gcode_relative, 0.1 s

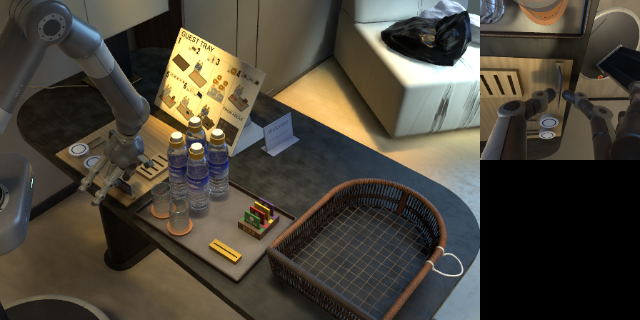R 373 249 829, -21 10 -97, -76 -65 9, 11, tips 0 -20 174, 30 122 159, 0 14 176, -30 123 158. Base. Camera 486 -960 1934, 15 74 -66, 98 -18 2

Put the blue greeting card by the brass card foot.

G91 G1 X-0.4 Y-0.3 Z-2.8 A0.0 B0.0 C0.0 S12.0
M100 (thumb) 0.0 -1.1 1.4
M100 (index) 0.0 1.4 -1.0
M100 (middle) 0.0 1.0 1.5
